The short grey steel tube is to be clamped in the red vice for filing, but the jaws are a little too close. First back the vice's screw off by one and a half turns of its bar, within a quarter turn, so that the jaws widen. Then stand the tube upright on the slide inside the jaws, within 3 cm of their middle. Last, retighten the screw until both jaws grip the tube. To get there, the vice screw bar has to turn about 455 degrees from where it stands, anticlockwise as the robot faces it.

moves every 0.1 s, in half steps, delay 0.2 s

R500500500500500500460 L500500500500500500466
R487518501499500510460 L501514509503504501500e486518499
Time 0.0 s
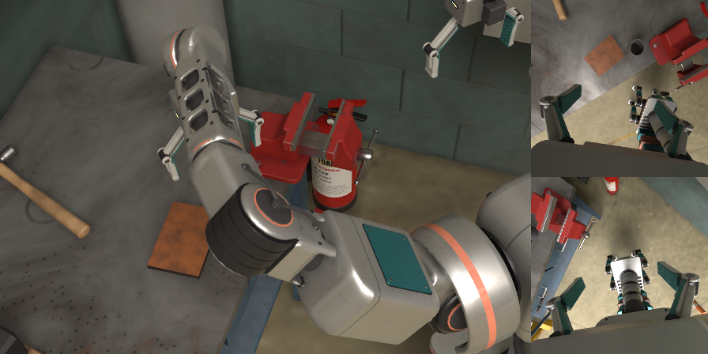C554 R577780512500600500590500543144e657732530 L462796474500600500590500543144e485728393

R468546500496498525460 L500536523506508503500e468540498
R447578501493498539460 L498556536510512506500e459552501
R432600503489498548460 L497566546513516506500
R427612502489498553460 L497568550516516507500
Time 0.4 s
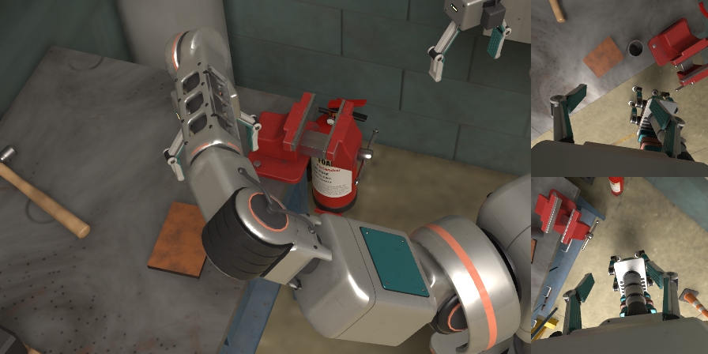C554 R574784512493600499590506543104e658734532 L462799476499600502591500541117e483730393

R424620501490498554460 L498568552517516506500
R423626499491500556460 L499568554517516506500
R420630498491500556460 L498568555517516506500
R422630497491502556463 L498570555517514506500
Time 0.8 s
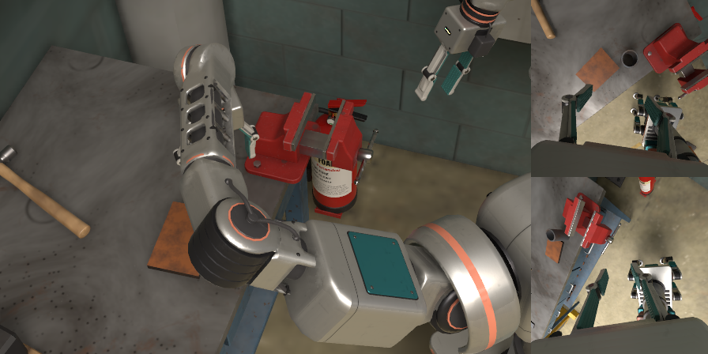C554 R561804513464593494583535543037e663758546 L462811485496599511595500532110e477739395

R424628494493502555500 L497568553517512506500
R428622492493502555500e526672520 L497568553516510504500
R430618488496502556500e522678506 L496568551516510504500
R434608483496504556500 L496570551515508502500
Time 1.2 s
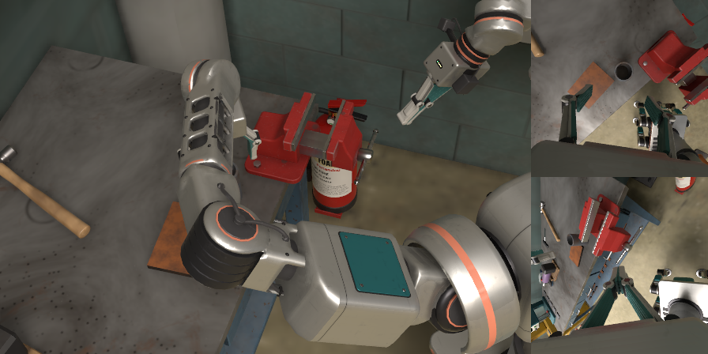C554 R550822513441581492572556541000e665776551 L461820492494598518597501526110e474743397

R440598477496504556500 L495570550515508502500
R455574478496504544500 L494556541513504502500
R475546485498502529500 L495536524
R489520493 L497516511
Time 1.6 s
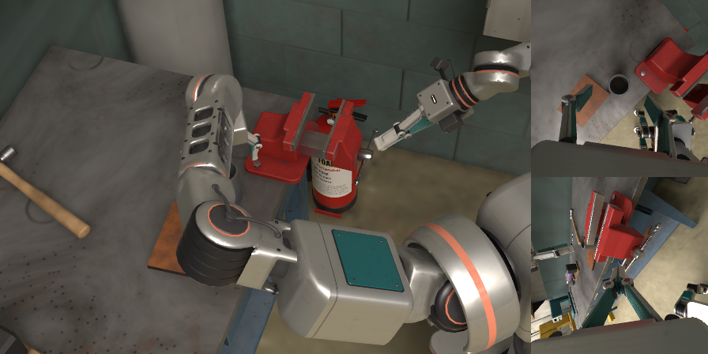C554 R540838511421560491553576538000e668803552 L461831500494596526598500521110e471749401

hold
L500502500
hold
L500502500500500500476
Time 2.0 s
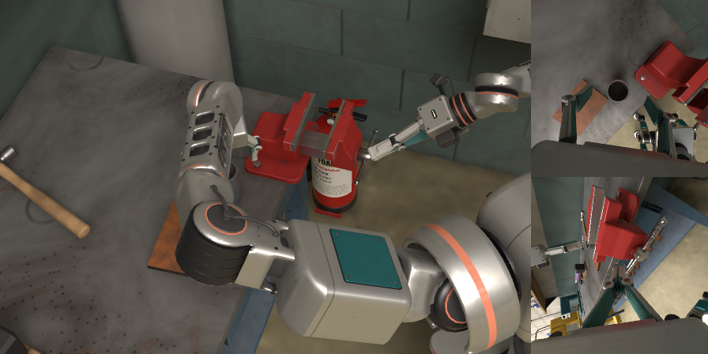C554 R538842509416553491547580537000e670815549 L460834503494596528598500521110e470751403

R486504499 L499516503
R465508500 L497542506
R452518494 L493560509
R454526485 L492564510
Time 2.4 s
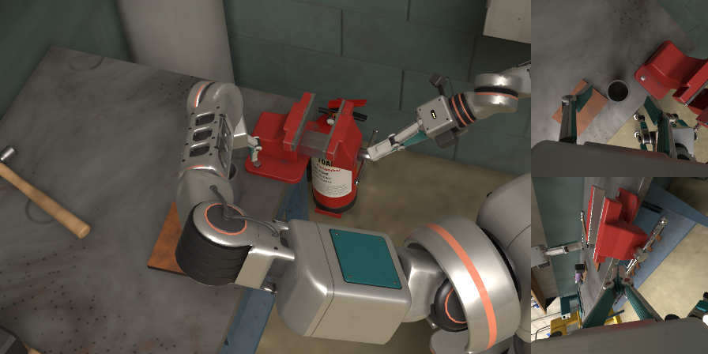C554 R537843509415553492546580537000e670815549 L460835503494596528598500521103e470751403

R469524483 L494548506
L498530504502502499460e492520502
R494506494 L499514503503500501460
L498510501502500499460
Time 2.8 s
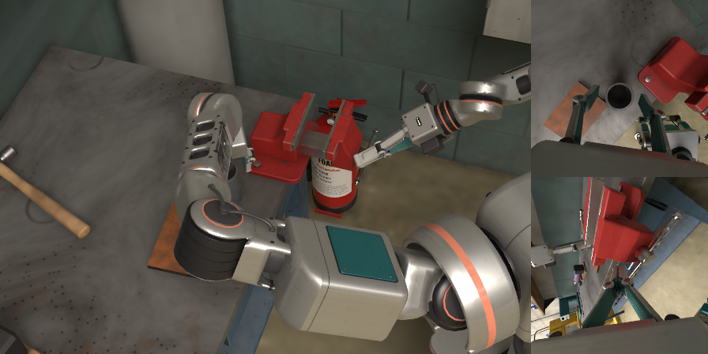C554 R530846507416553491547580537000e663817547 L459844504494596528598500521082e469754406

L500506500500500500490
L500506500500500500490
L500506500500500500490
hold
hold
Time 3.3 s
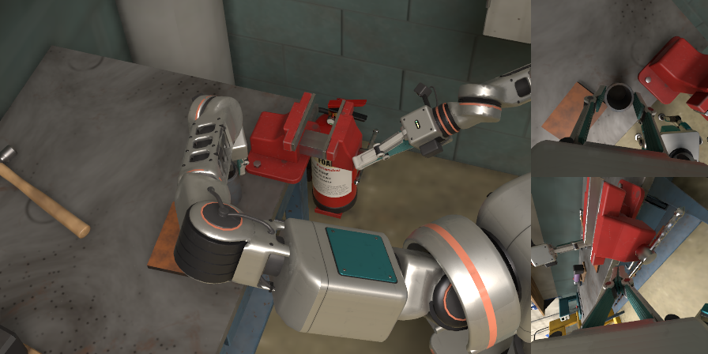C554 R530847507416553492547580537000e662818546 L459845504494596529598500521059e468755406

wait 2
R496526489 L503480501500506500500
R492552479 L506452503500510500500
R493584481 L513422506500516500500
R500598493 L518398510500520500500
R511612519 L525394511500522500500
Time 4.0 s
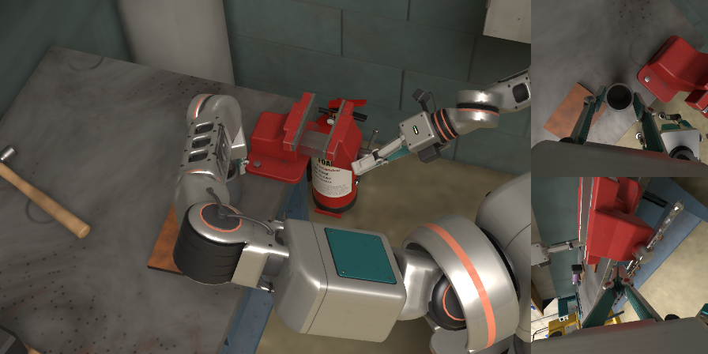C554 R529851506415553492546580537000e662820546 L460842504495596529598500518059e468755405

R520610546 L530396515500524500500
R530588575 L539400519500524500500
R541568597 L550406522501526502500
R543530612 L558414528501528502500e515472517
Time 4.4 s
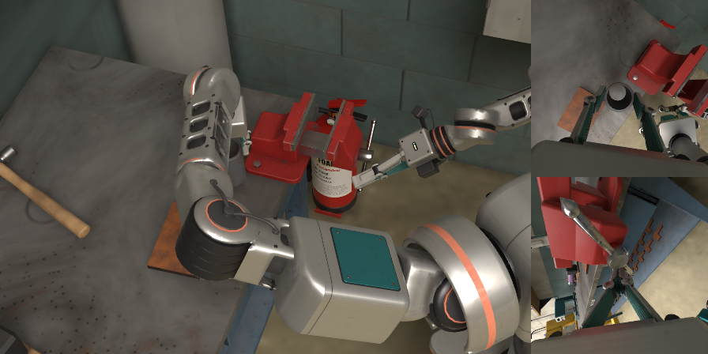C554 R531867509415552491545581538000e666830542 L464825506499596529600499504059e471749404

R540492615 L567424530500530500500
R537452606 L573434533500530500500
R531424596 L580446536500530500500
R521396571 L587458541500530500500
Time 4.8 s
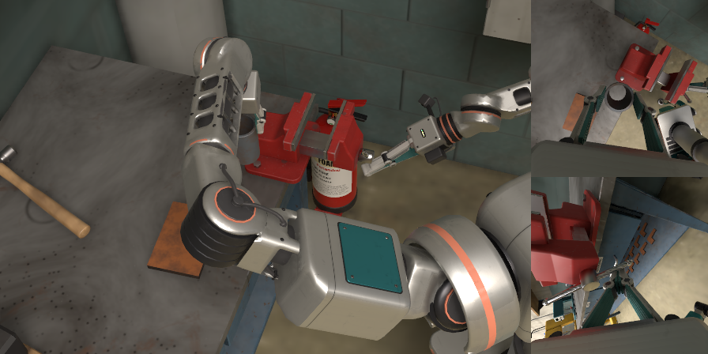C554 R537869523416553490546581538000e675823547 L474813510503596529599500489059e474744408

R508382537 L592468541502530499500
R493380492 L593480540502528499500e516488546
R483388459 L593488540502528499500e508504549
R473408430 L594498542500526500500e507508554
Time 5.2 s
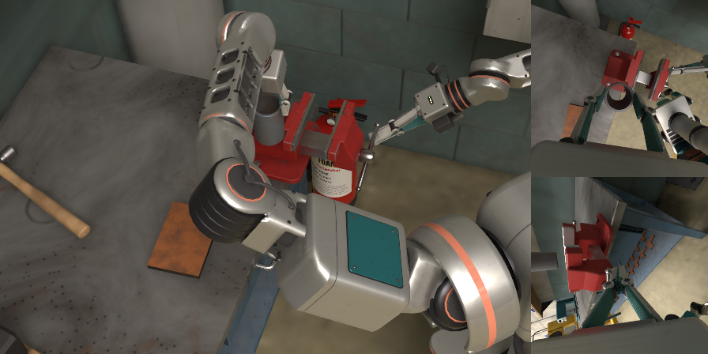C554 R540854531416553491547580537000e678810551 L488807517508596528596500473059e477740414

R464426408 L592504541500526500500e510504557
R462462388 L589508536502524499500
R463500382 L581510531502522499500
R469540393 L560508523502516499500
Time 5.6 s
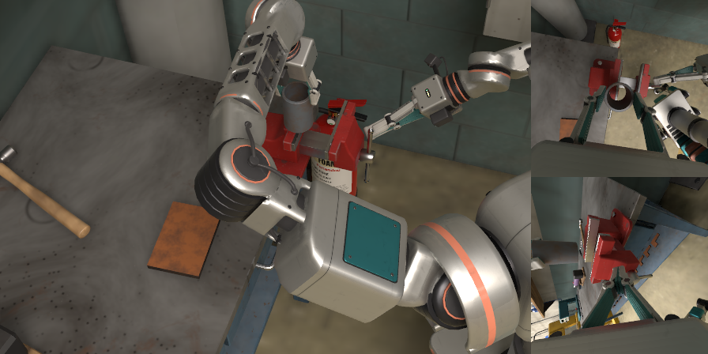C554 R536843522416554492548580537000e673806552 L500808523511596527592500461059e478741421

R474570406
R483596429
R493614457 L503496498
R504616500
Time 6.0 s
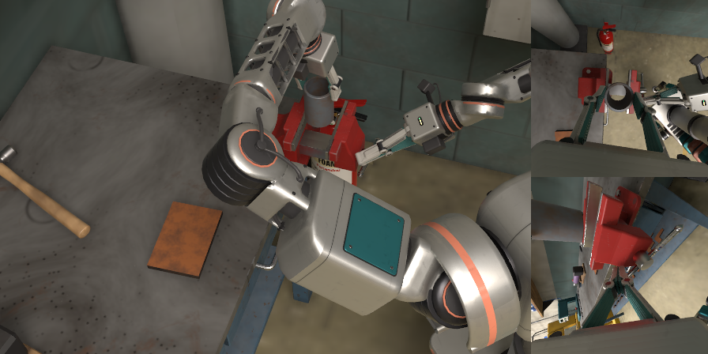C554 R531848508415553493547580538000e664813548 L510809527514596526588500453059e480740428

R517612536
R528594567
R537576590
R544542609
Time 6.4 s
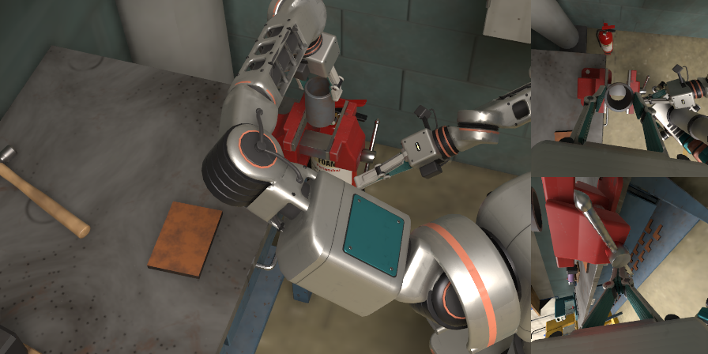C554 R531864507415552492545581538000e664825544 L510809526514596526588500453059e480740428

R542504614
R536474604 L500496500
R529460588e532424530
R517462564e520440523
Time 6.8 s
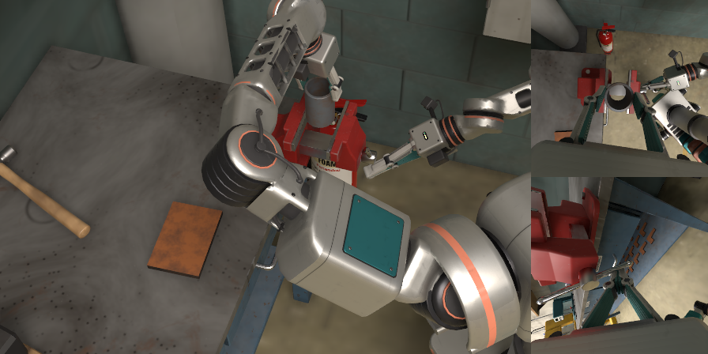C554 R538871520415552490546581538000e673823546 L510809526514596526588500453059e480740428

Re510464513
hold
hold
hold
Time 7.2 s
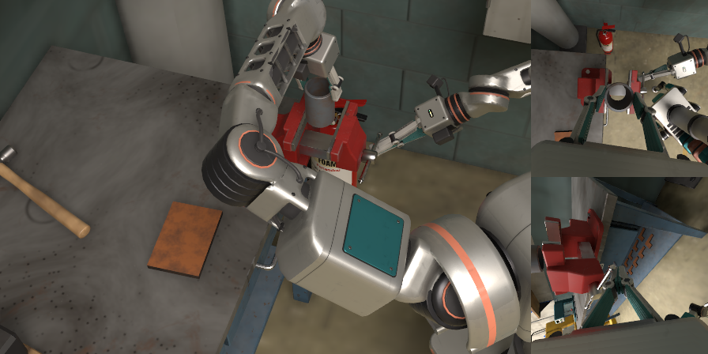C554 R541866530415553491546580537000e677814550 L510810527514596526588500453059e480740428

hold
R492518479 L500508500
R484536454 L501520502
R475544426 L501538502
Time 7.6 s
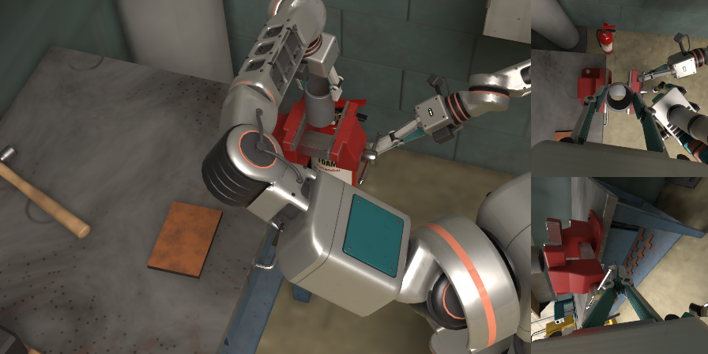C554 R541865530416553492547580537000e677813550 L510810527514596526588500453059e480740428

R471534415 L500548500
R468510410 L502556499
R468488410 L501560497
R471462415 L501562497
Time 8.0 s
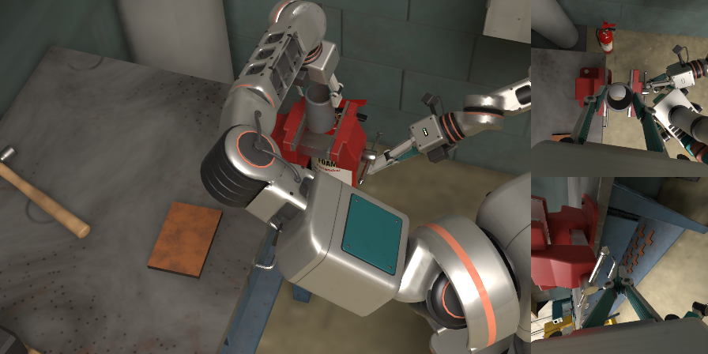C554 R537871520416553491547580537000e673821547 L510816527514596526588500453059e480742429

R475446426 L499560498
R484452449 L500548500
L502536499
hold
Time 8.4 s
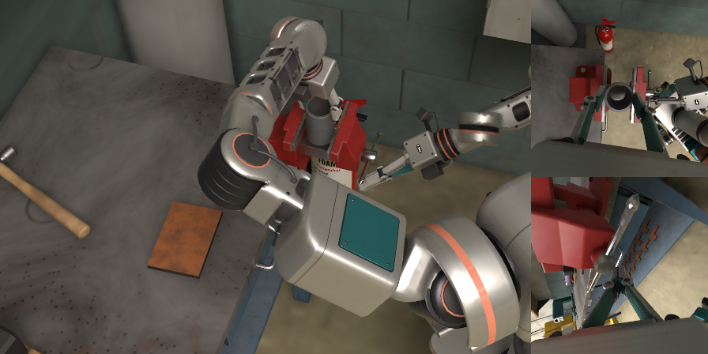C554 R532865506416553492547580537000e665826544 L510827527514596526588500453059e478746431

hold
hold
L499500498
R500500500
hold
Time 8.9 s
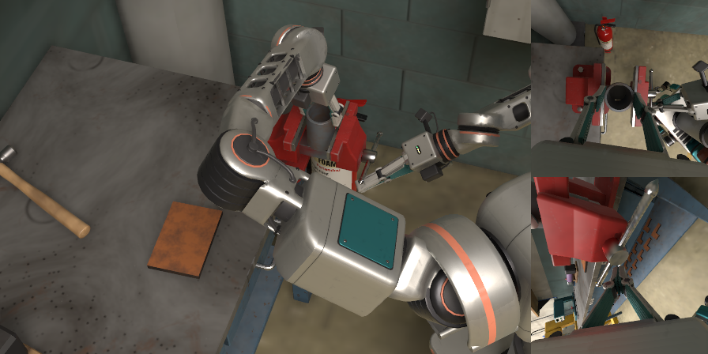C554 R531864504416553492547580537000e664825544 L510829527514595526588500453059e477747431

L500496500
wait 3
R499472494 L500496500500500500540
R497444490 L500500500500500500540
R499414498 L500500500500500500540
R502396515 L501504497500500500530
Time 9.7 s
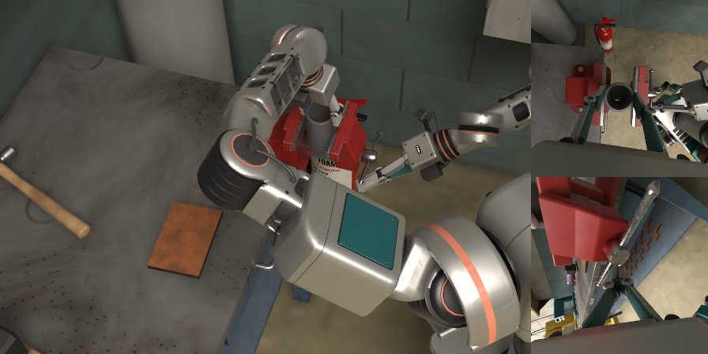C554 R531862504416553492547580537000e664825544 L510829527514596526588500453062e478747431

R508390542
R517402569 L501496497
R524432592 L497464495
R532464609 L493426492
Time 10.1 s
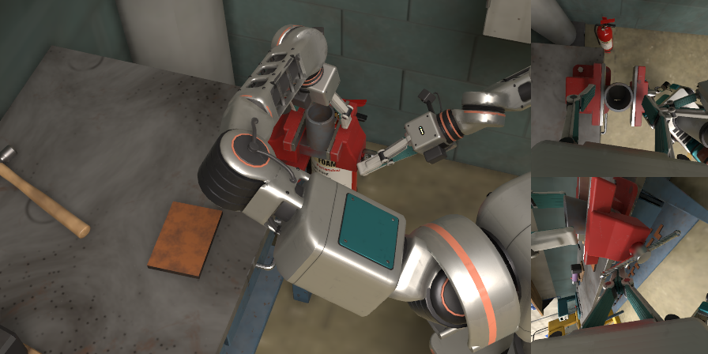C554 R533848507416554492547580537000e664816547 L510829527514595526588500453100e478747431

R534498617 L489394486
R535532614 L485382479
R531570596 L473388467
R522596573 L464400459
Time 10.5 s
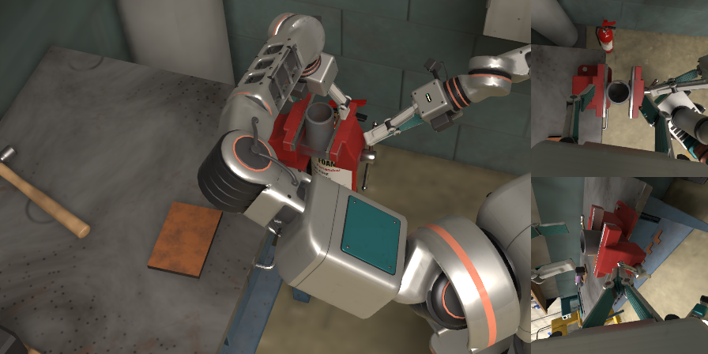C554 R538843523416553490546580537000e674807552 L509816525514595527588500453100e479742426

R511612538 L470430464e496488458
R502624511 L481462479e496498477
R487620475
R477604442
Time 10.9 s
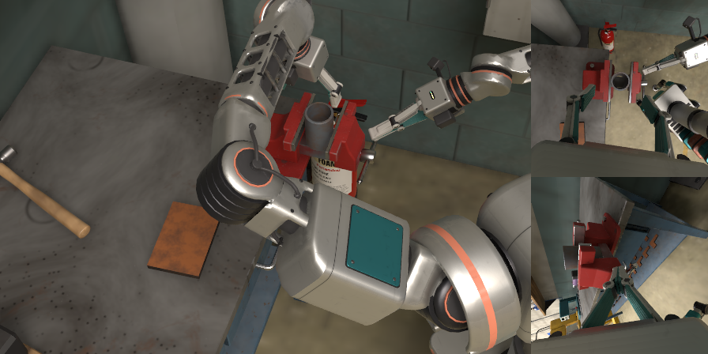C554 R540855531415552491545581537000e678811551 L504803519514595527588500453100e479739420

R466570411
R462540392
R461504386
R462470385
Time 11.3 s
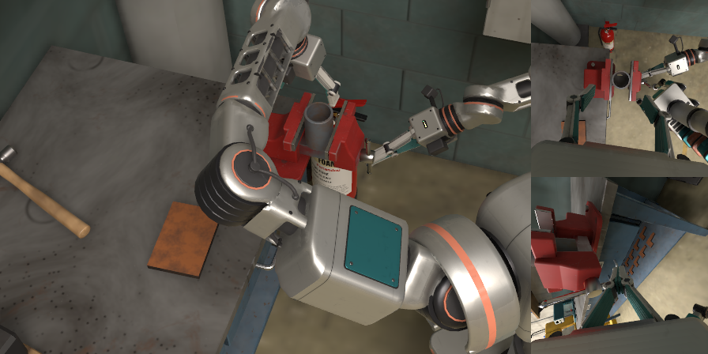C554 R536869523415552492546581537000e675824546 L504803519514595526588500453100e478739419

R466432404
R473406427
R482386462
R490374492
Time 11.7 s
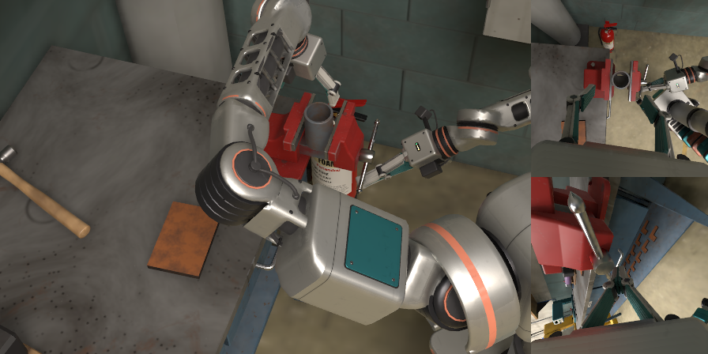C554 R532866508416553492547580537000e667830542 L504803519514595526588500453100e478739419

R503378528
R513398562
R525430590
R532456604
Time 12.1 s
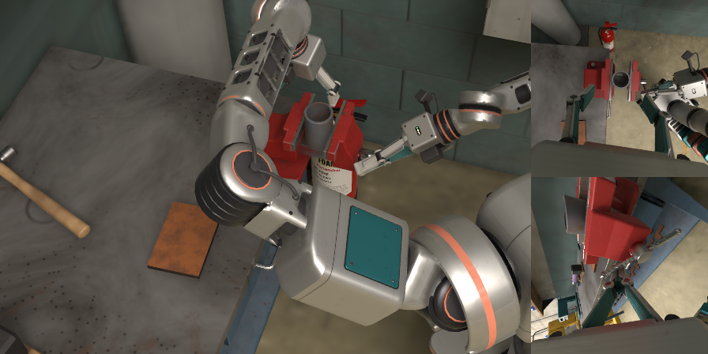C554 R531848507416553492547580537000e663821545 L504803519514595526588500453100e478739419

R529480599
R525496585
R519514563
R515522549
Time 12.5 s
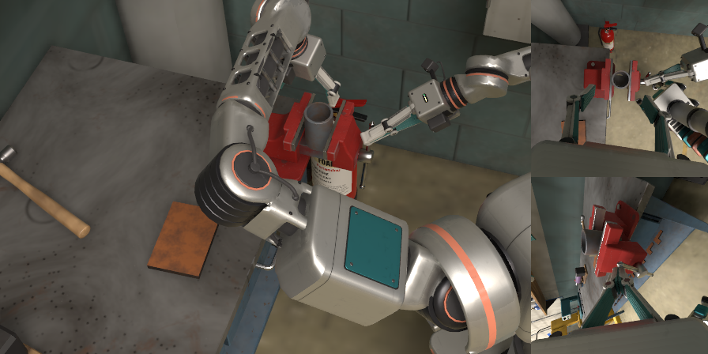C554 R535842520416553491547580537000e670812550 L504803519514595526588500453100e478739419

R514530543
R513534538
R511540535
R509544532
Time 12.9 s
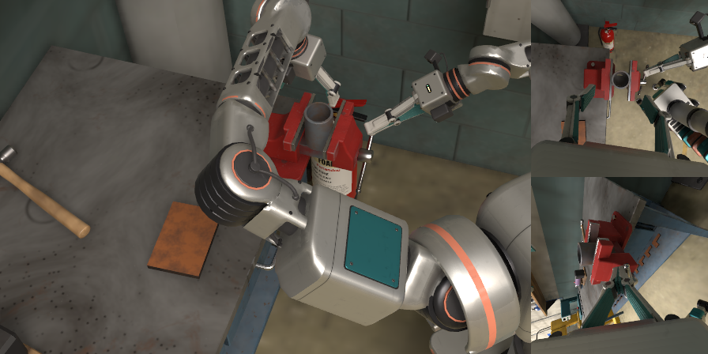C554 R538845528415553491546581537000e676813550 L504803519514595526588500453100e478739419

R508550525
R507552519
R504554514
R502554508
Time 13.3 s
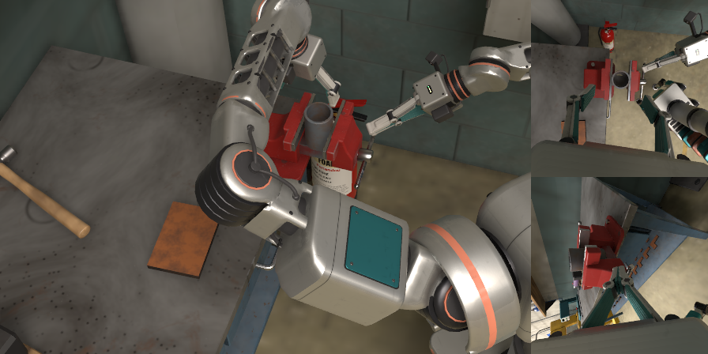C554 R539852532415552491546581537000e678815550 L504803519514595526588500453100e478739419

R498556501 L500500500
R497552495
R497540495
hold
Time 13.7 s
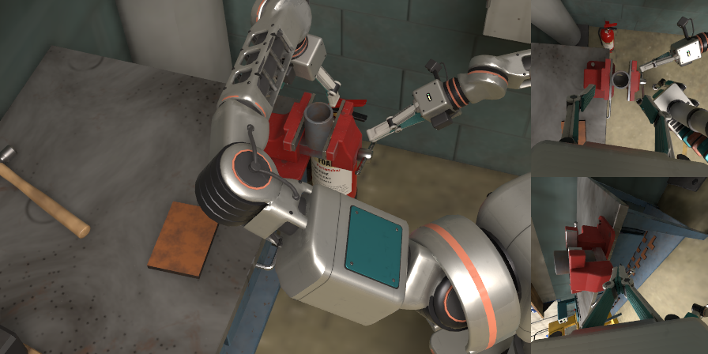C554 R539858533415552491546581537000e678818549 L504803519514595526588500453100e478739419

hold
hold
hold
R501504497
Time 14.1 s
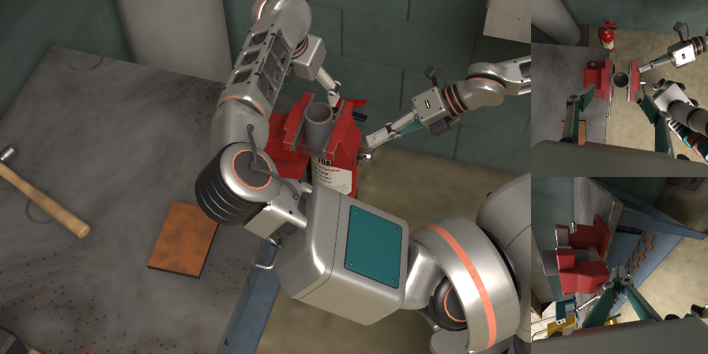C554 R539862532415553492546580537000e678821548 L504803519514595526588500453100e478739419

R501506497
R500510496
R499514494
R498516492
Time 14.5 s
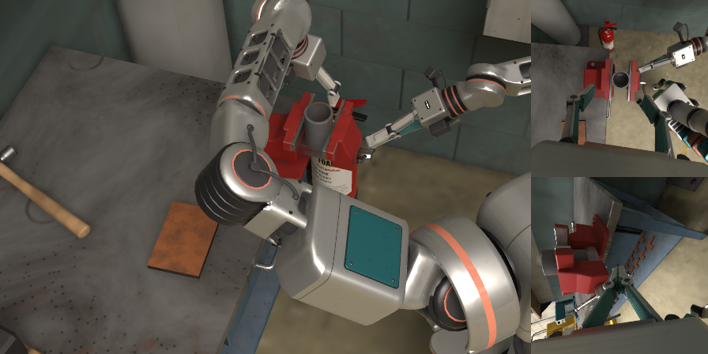C554 R539862532415553492546580537000e678821548 L504803519514595526588500453100e478739419

R498516492
R496514493
R496514493
R497514490
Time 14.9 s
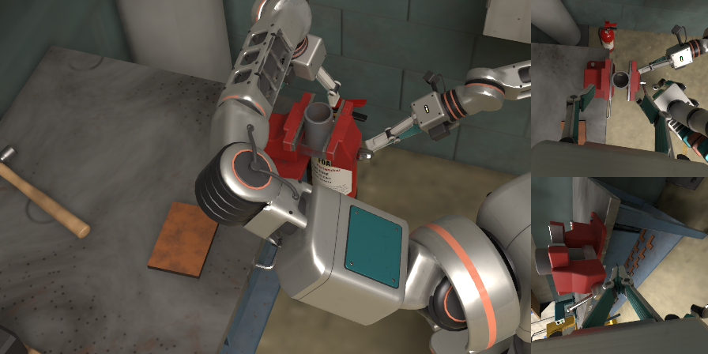C554 R538865531415553492546580537000e677823547 L504803519514595526588500453100e478739419

R497514490
R496514489
R497512490
R496512489
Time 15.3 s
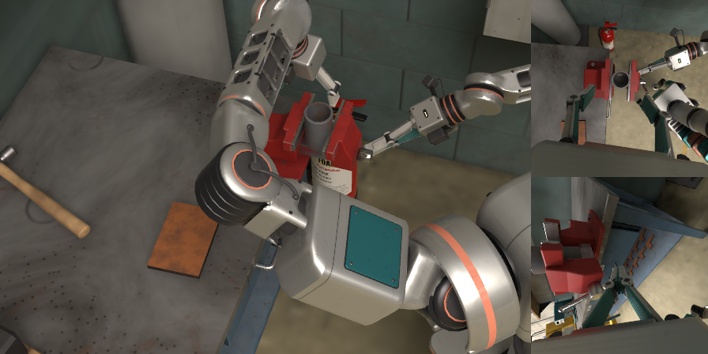C554 R538867530415553492546580537000e677824546 L504803519514595526588500453100e478739419

R496510489
R496510489
R495510487
R495510487
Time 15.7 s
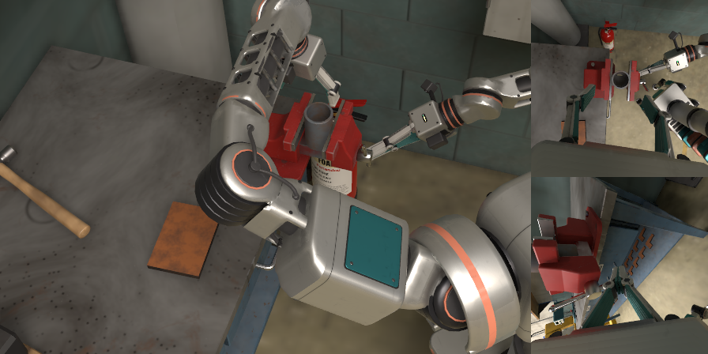C554 R537868528415553492546580537000e676826546 L504803519514595526588500453100e478739419

R495510487
R496510486
R496508486
R495508484
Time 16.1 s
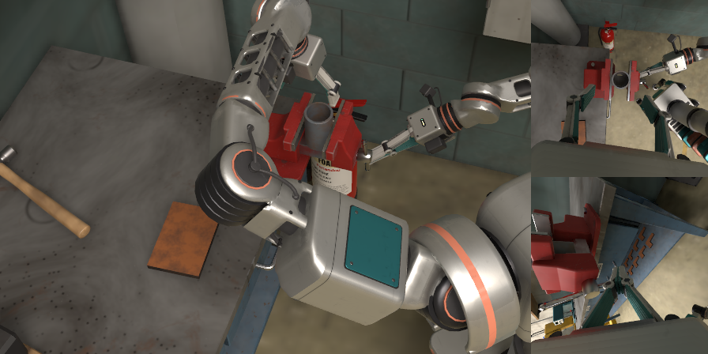C554 R536870526415553492546580537000e675828545 L504803519514595526588500453100e478739419

R495508484
R494508482
R495508480
R494508478
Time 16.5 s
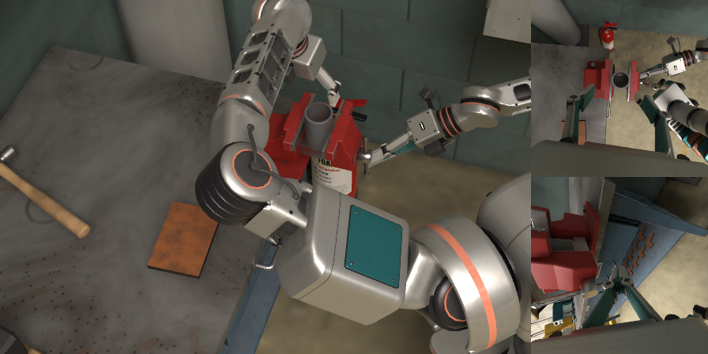C554 R536870525415553492546580537000e674829544 L504803519514595526588500453100e478739419

R493508476
R492508475
R494508474
R493506472
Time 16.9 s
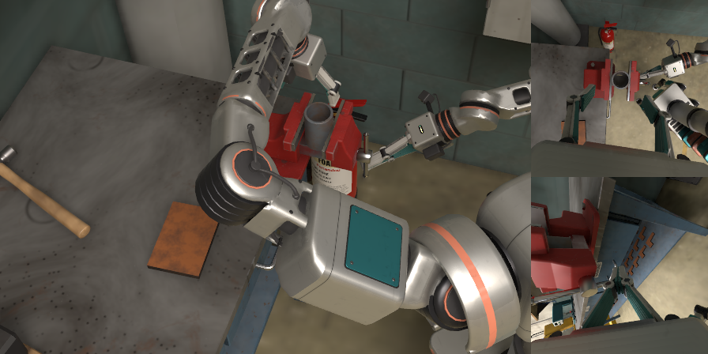C554 R535871523415552493547580537000e673831543 L504803519514595526588500453100e478739419

R492506470
R500500500500500500500
hold
hold
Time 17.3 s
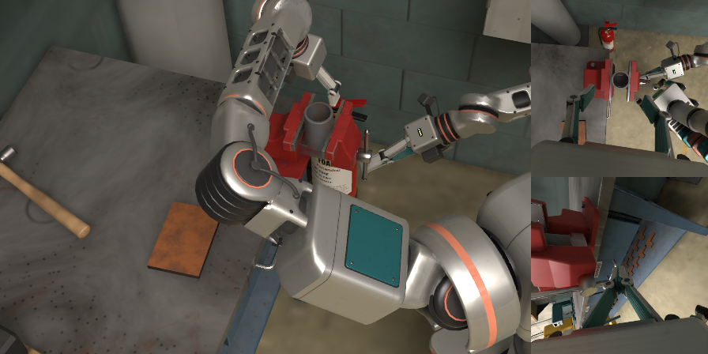C554 R535871522415552493547580537000e673832542 L504803519514596526588500453100e478739419

hold
hold
R500498500
R503498501
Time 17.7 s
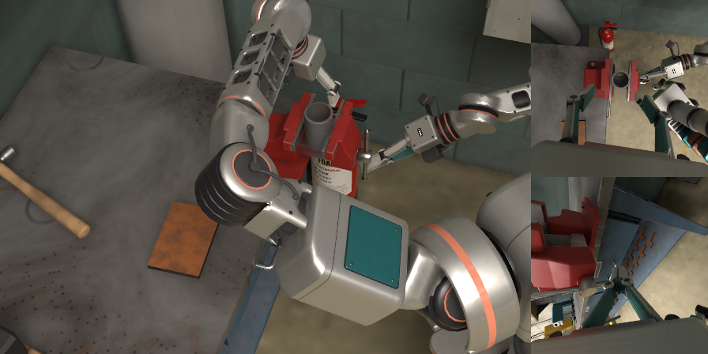C554 R535872523415552493547580537000e673832542 L504803519514595526588500453100e478739419

R526506513
R557516526
R588528534
R604534534500500500540
R610536528500500500540
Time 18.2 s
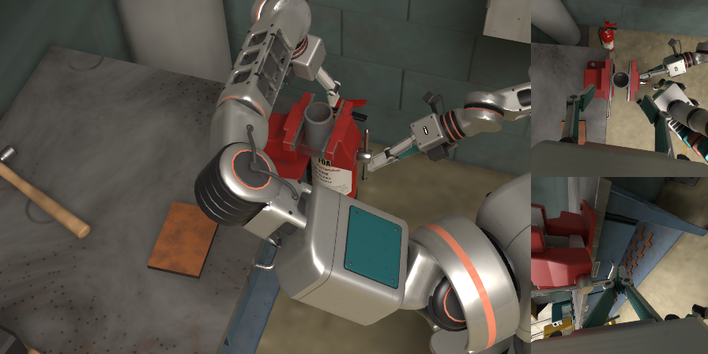C554 R539873525415552493547580537000e676831543 L504803519514595526588500453100e478739419

R610536525500500500540
R586528516500500500540
R553518511500500500540
R520506502500498500535
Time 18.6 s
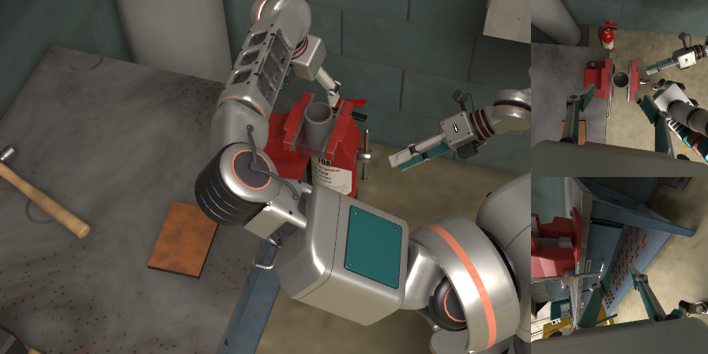C554 R558879530415553494547580537055e696831543 L504803519514595526588500453100e478739419

hold
hold
R501502502
hold
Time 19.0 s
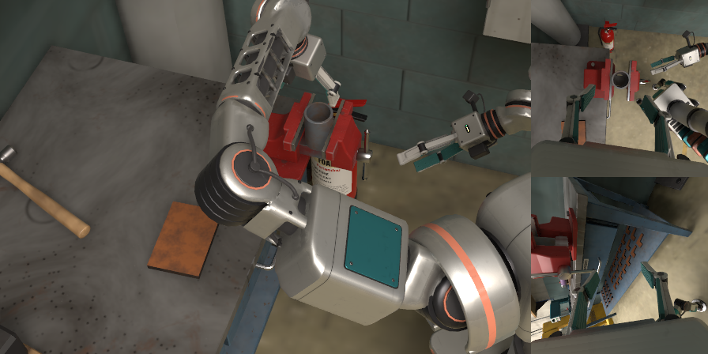C554 R561880530415552493546580537090e699830543 L504803519514595526588500453100e478739419

hold
R500500500
hold
hold
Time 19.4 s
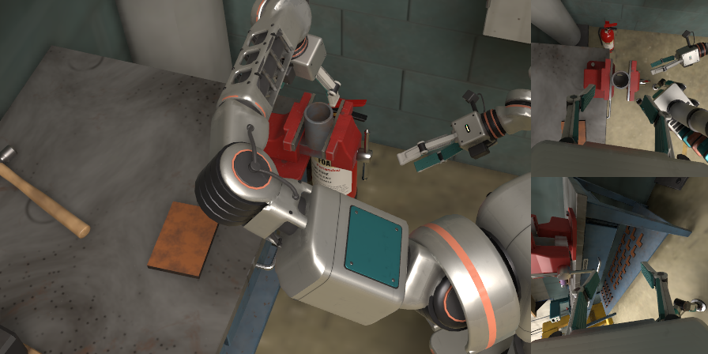C554 R561880530415552493547580537090e699830543 L504803519514595526588500453100e478739419

hold
hold
hold
hold
